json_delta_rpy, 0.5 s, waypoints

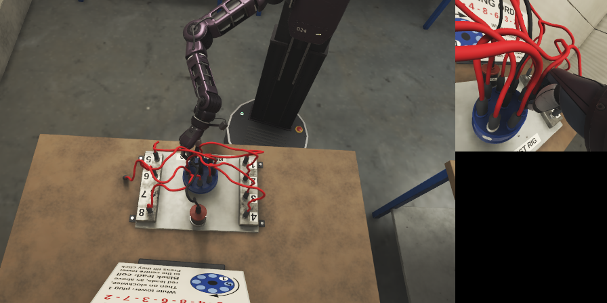R 634 -275 992, 28 20 -94, 81 -58 12, 9, tips 11 30 105, 18 50 107, 2 53 109, -8 34 55, -18 33 50. Base. Camera 1112 -113 2069, -44 -4 -90, -26 96 8

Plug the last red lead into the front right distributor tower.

{"arm": {"position": {"x": 0.2, "y": 0.5, "z": -16.1}, "rotation": {"roll": -0.1, "pitch": 0.0, "yaw": 0.0}, "grip": 0.00, "thumb": {"thumb_x": 1.2, "thumb_y": 22.8, "thumb_z": -9.2}, "index": {"index_x": -0.9, "index_y": -10.6, "index_z": -3.4}, "middle": {"middle_x": 2.1, "middle_y": -12.4, "middle_z": -5.3}, "little": {"little_x": 0.2, "little_y": 0.0, "little_z": -0.3}}, "base": {"forward": 0.0, "left": 0.2, "turn_left": 0.0}}
